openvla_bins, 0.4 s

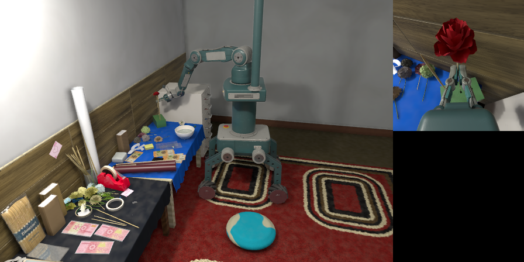R -319 -244 2382, -92 39 5, -14 -44 89, 1. Base. Camera 1034, -4 -90 -44

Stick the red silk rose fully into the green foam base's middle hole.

129 134 132 128 128 128 0 128 128 128
